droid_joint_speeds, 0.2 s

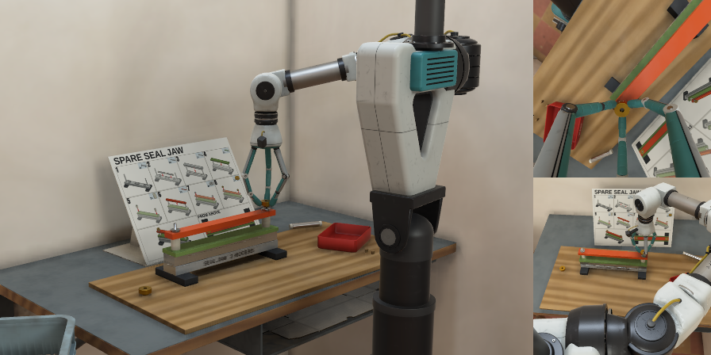R joints 90 50 -103 86 -90 77 -146, 556 -255 154, 0 0 -100, 100 3 0, 24, tips 0 -18 199, 16 9 199, -16 10 199. Torso joints 468. Base. Camera -739 1330 674, 62 -76 -22, -77 -63 0

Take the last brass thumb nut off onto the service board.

[-0.01, 0.00, 0.04, -0.01, -0.01, 0.04, -0.54, 0.95, 0.000, 0.014, -0.009, -0.024, -0.008, -0.010, 0.022, -0.013, -0.010, 0.000, 0.000, 0.000, 0.00]
